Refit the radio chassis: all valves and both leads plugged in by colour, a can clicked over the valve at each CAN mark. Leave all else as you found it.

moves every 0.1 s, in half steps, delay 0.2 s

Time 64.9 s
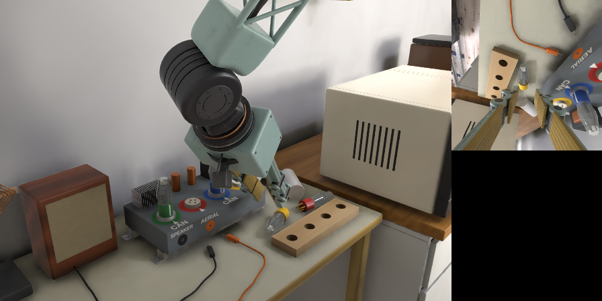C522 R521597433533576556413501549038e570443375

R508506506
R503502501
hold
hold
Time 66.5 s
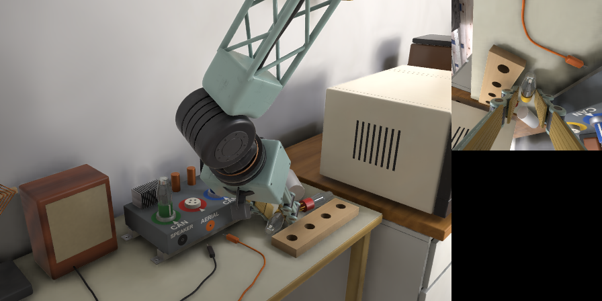C522 R526610437534574558410507544038e566452377

hold
R500500500
hold
R500500500500500500492
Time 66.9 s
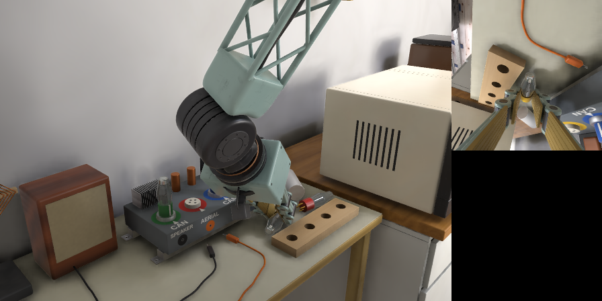C522 R526610437534574558410507544025e566452377

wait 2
R500490500
R500478500498500501500
R499466498494498502500
R501462497486496502500
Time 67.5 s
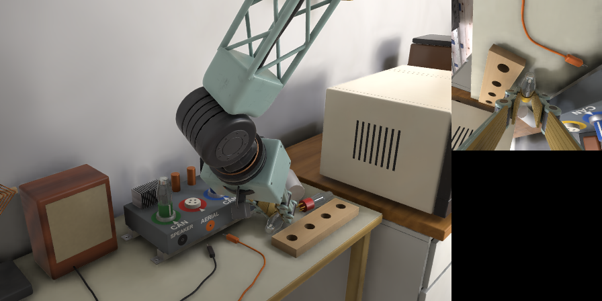C522 R526609437534574558410507544025e566452377

R503466495476496503500
R502472493468494506500
R503478495463492508500
R502480493460492506500
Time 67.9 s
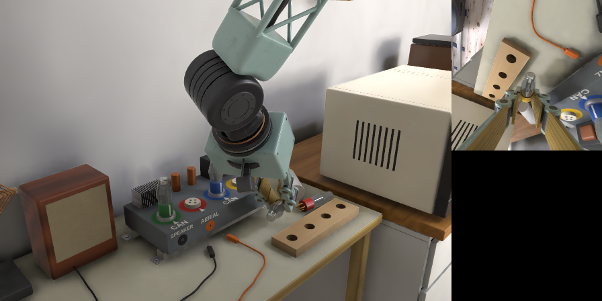C522 R526602436530580551409509540025e571442379

R502482493458492507500
R502484493458492507500
R502482493459492509500
R502482493459492509500
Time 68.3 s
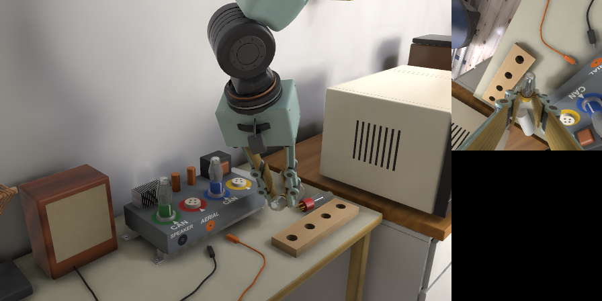C522 R526598434523592530406514530025e579431388

R502484493459492509500
R503486491457492510500
R505490488456490508500
R506496486458490507500
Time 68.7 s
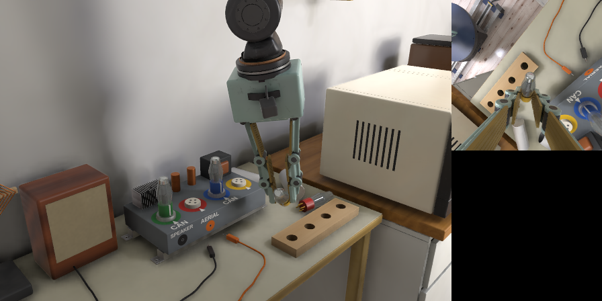C522 R527594432516598506403515520025e587424399

R505500484459492509500
R507500481459492509500
R505502482457492510500
R503506484457490510500
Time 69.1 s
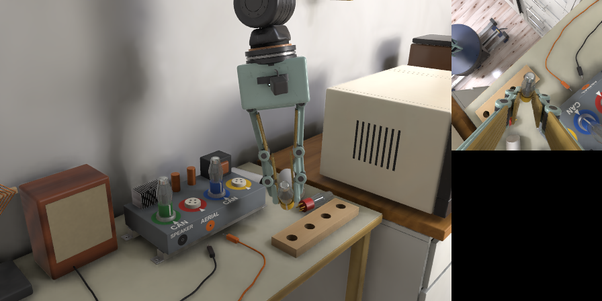C522 R528593429511597481401513509025e591424411

R504510486457490510500
R505512488458492507500
R504516486458492507500
R505516488459492509500
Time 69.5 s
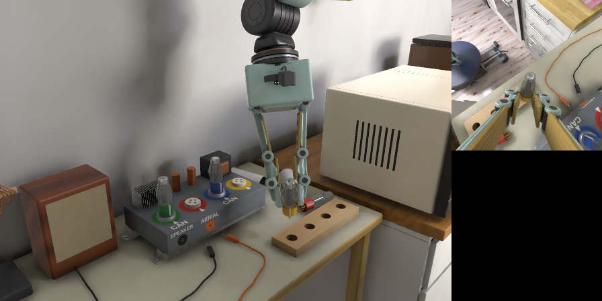C522 R529594426508589456400508499025e592431423

R503520491463492508500
R504520492468494506500
R502522493478496505500
R503516497
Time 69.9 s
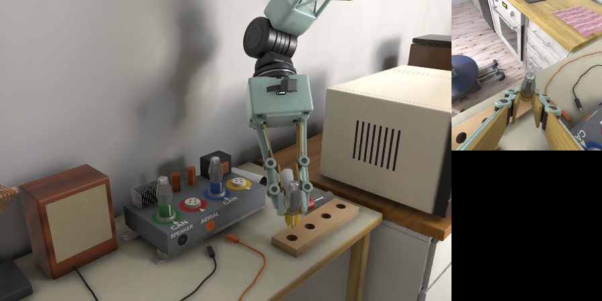C522 R530598423508576435400502491025e591444434

R501508497496500501500
hold
hold
R500500500
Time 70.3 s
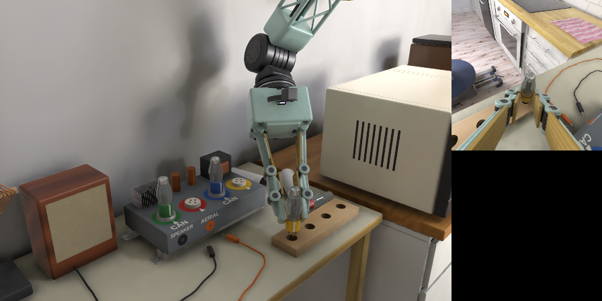C522 R530600423507571430401500490025e589452439

hold
R500506500
R500510500502500499500
R498514501
R500516500
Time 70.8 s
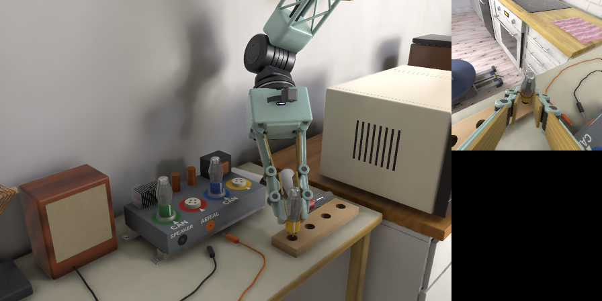C522 R530601423507571430401500489025e589453439

R500518500
R500518500
hold
hold
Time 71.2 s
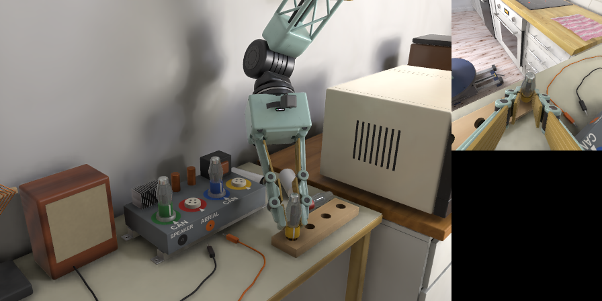C522 R530604422508571430401500489025e588455439

hold
R500502500500500500515
R500502500500500500500
hold
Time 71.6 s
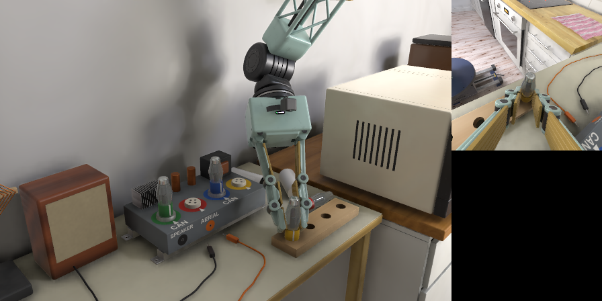C522 R530605423507571430401500490025e588456439

hold
hold
hold
hold
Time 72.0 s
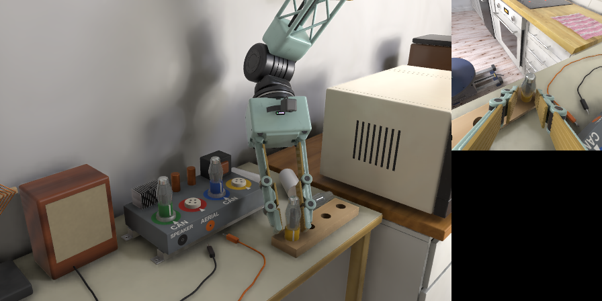C522 R530606423507571430401500490040e588456439

hold
R499488509
R498476520
R496456533503500501500
R495446537504500501500
R496444528511500501500
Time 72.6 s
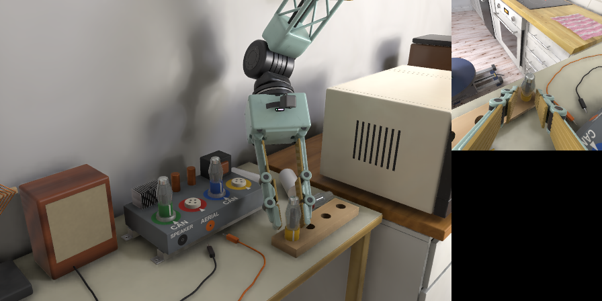C522 R530603424507571430401500490040e589455440

R499454515520502502500
R501466496530502501500
R503472482536502501500
R502476474540500502500
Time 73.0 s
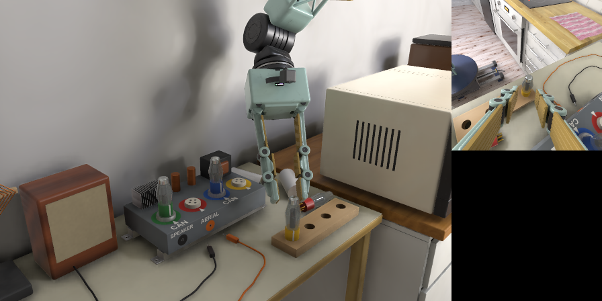C522 R529593430506576436400500491040e593444438

R505476475541500504503
R503476476543502503500
R502476474542502501500
R502476474542502501500
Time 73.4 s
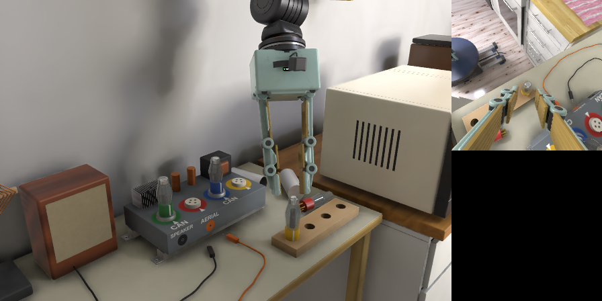C522 R530588426503590457400500492040e597425423

R503478476540500502500
R503482478536500501500
R502490480530502501500
R500498487521502500500
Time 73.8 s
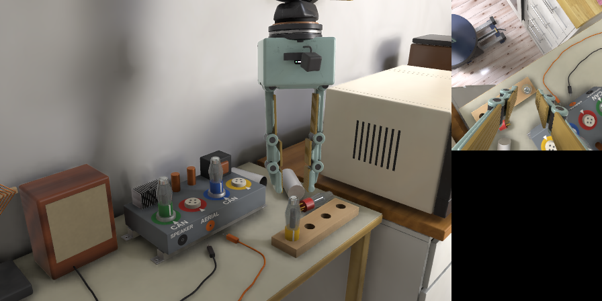C522 R530583421500599484400499494043e601410405

R499504492512504498500
R499504498506532498500
R500502500502562499500
R500500500500578500500
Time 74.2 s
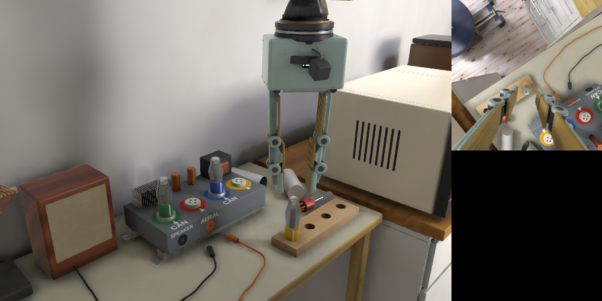C522 R530582418500600499400500496043e601406395

R500500500500582500500
R500500500500584500500
R500500500500586500500
R500500500500584500500
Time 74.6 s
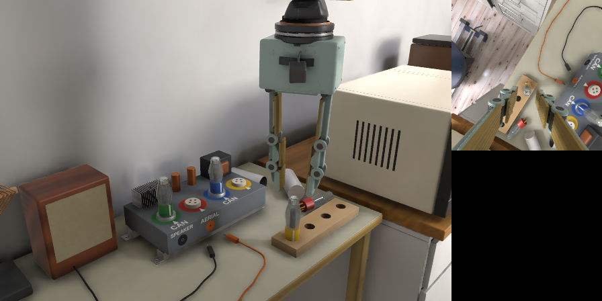C522 R530582418500600500411500545043e601406394

R500500500500584500500
R500500500500584500500
R500500500500584500500
R500500500500584500500
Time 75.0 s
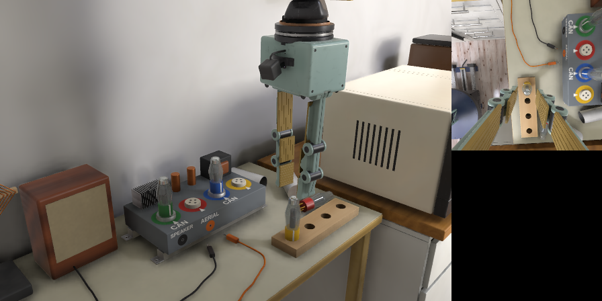C522 R530582418500600500453500588043e601406394

R500500500500584500500
R500500500498582501500
R500500500498582501500
R500500500500584500500
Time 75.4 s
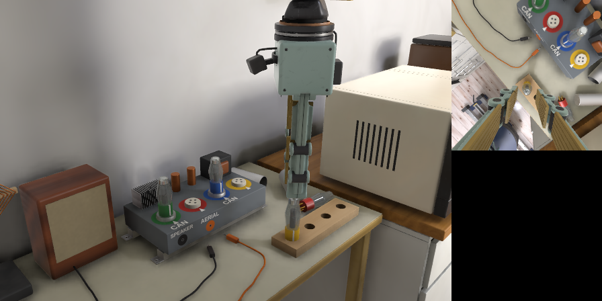C522 R530582418500600500512500599043e601406394

R500500500500584500500
R500500500500580500500
R500500500500562500500
R499500498500532500500
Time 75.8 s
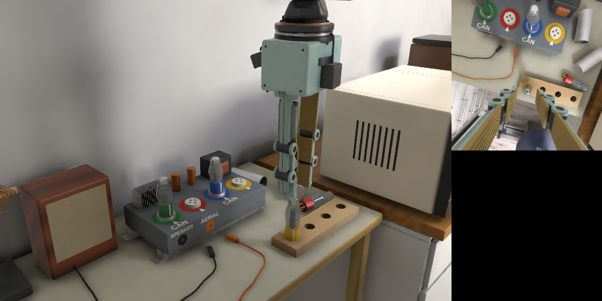C522 R530582418500600500566500575043e601406394

R500500500
hold
hold
hold
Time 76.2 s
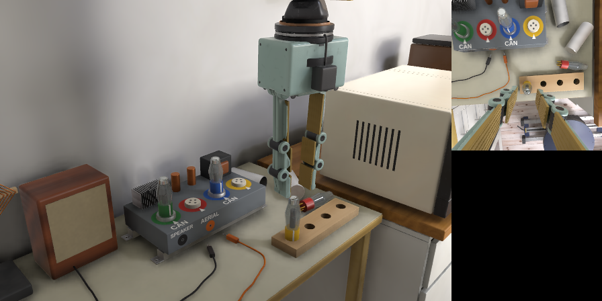C522 R530582418500600500585500553043e601406394

R500512500
R500528500
R498548501
R498560501
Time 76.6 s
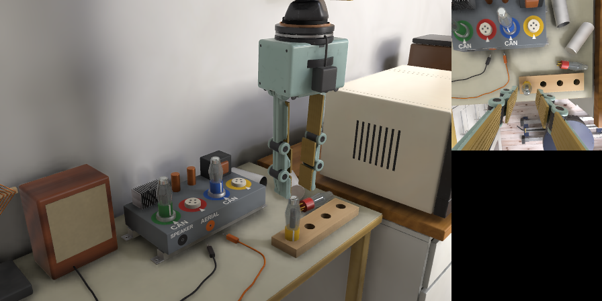C522 R530584418500600500585500553043e601406395

R500568500
R500568500
R500560500
R500550500
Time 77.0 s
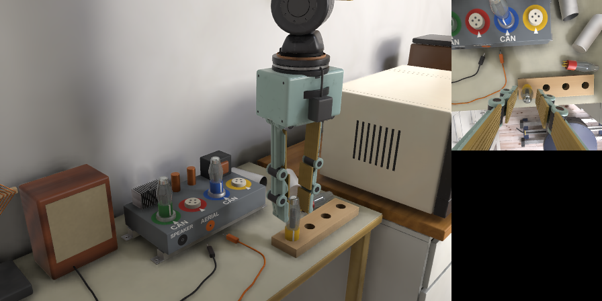C522 R530596418500600500584500554043e595413397

R500534500
R500520500
hold
hold
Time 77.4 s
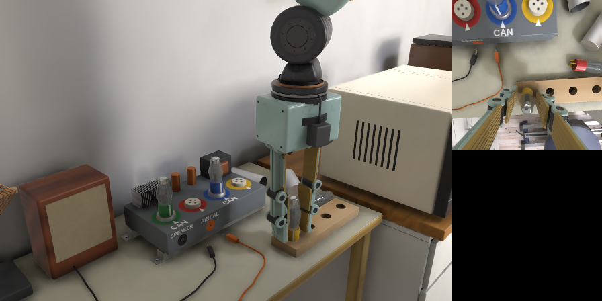C522 R530606418500600500584500554043e589421398

hold
R500500500500500500475
hold
hold
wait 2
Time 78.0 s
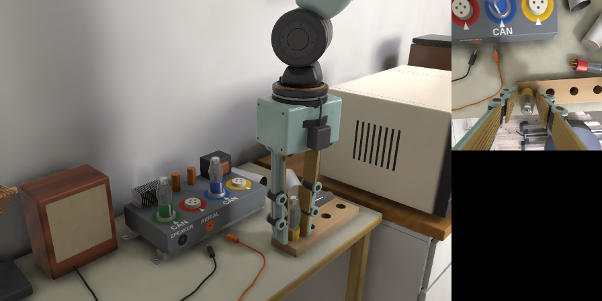C522 R530606418500600500584500554043e589421399

hold
hold
hold
R500500500500500500492
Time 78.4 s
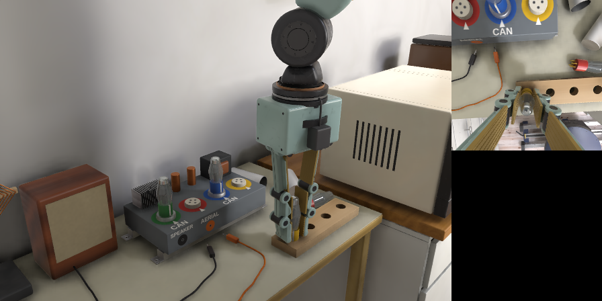C522 R530606418500600500584500554026e589421399

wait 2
R500490500
R501480502
R499462503500498500500
R496452508500494500500
R488444516499488498500
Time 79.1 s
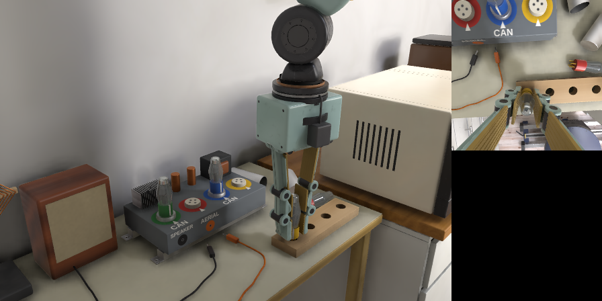C522 R530604418500600500584500554025e590420398

R478444530499480498500
R472452543499472498500
R464460551500468500500
R459470557501466502500
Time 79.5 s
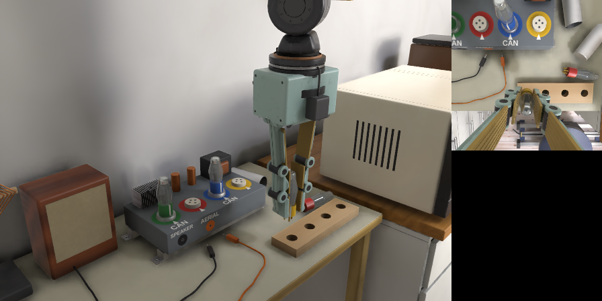C522 R528593422500600500580500560025e595414398

R457482562501464502500
R455492565501464502500
R454500565503464501500
R454502565503464501500
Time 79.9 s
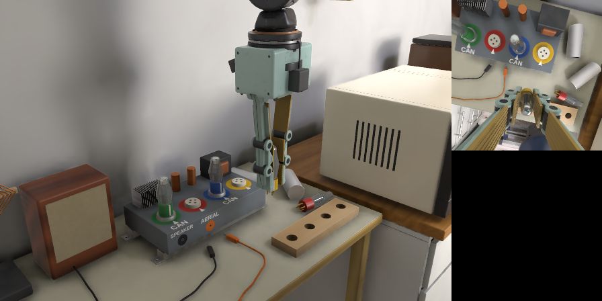C522 R520586433501600499562500578025e595416404

R455502563503466503500
R461506556501472504500
R470510543501476504500
R481512527503484503500
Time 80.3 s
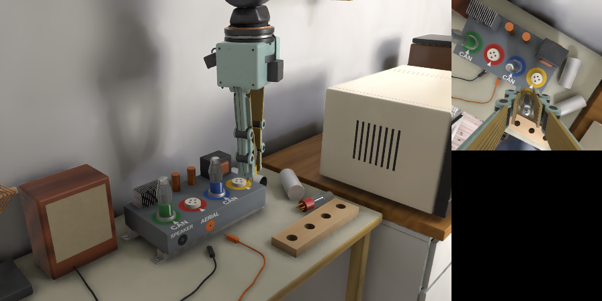C522 R511586447501600499540500592025e591425411

R492510513
R497506505503498501500
hold
hold
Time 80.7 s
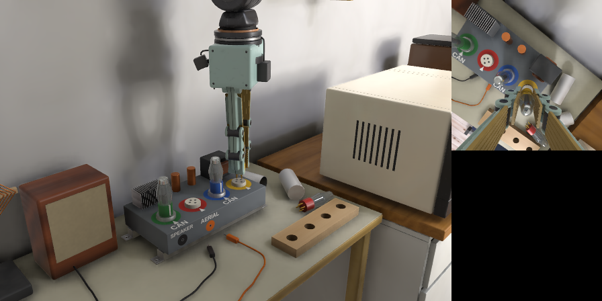C522 R506589453500600499529500596025e589430415

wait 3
R500504500500502500500
R500510500
R500514500
R500514500
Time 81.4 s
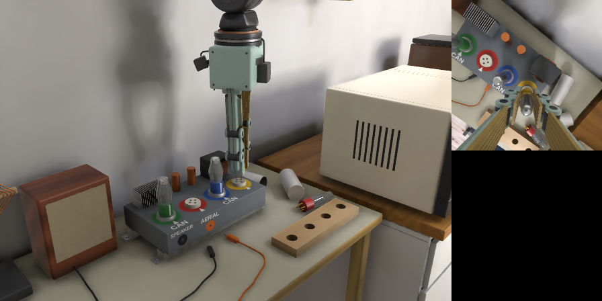C522 R506589454500600500529500596025e589430415

R500514500
R500514500
hold
hold
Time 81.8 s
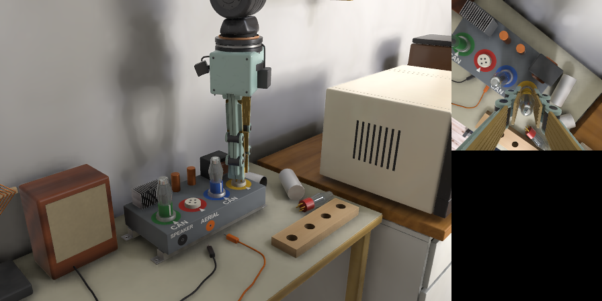C522 R506592454500600500529500596025e588431415

hold
R500514500
R500524500
R500532500
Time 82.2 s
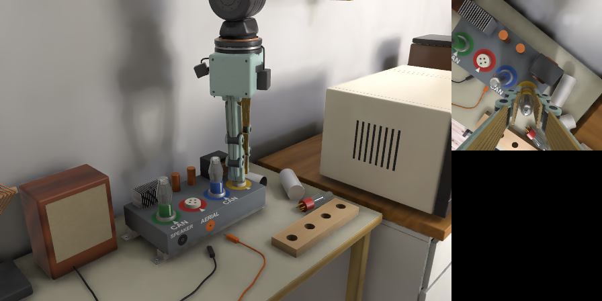C522 R506592454500600500529500596025e588432415

R500536500
R500530500
hold
hold
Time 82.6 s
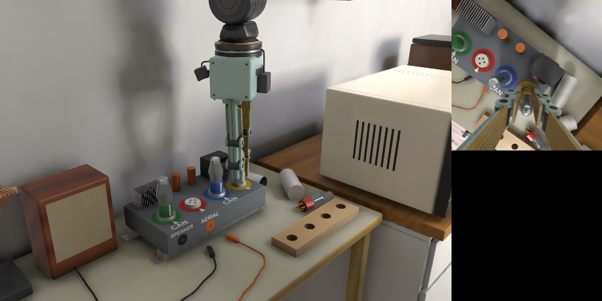C522 R506594454500600500529500596025e587433416

R500522500
R500514500
R500506500
R500498500
hold
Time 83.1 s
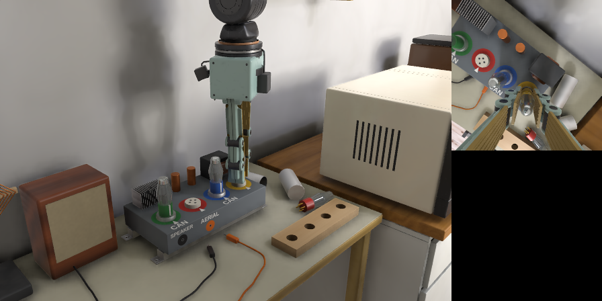C522 R506594454500600500529500596025e588433416

hold
R500498500500500500510
R500498500500500500509
hold
R500500500
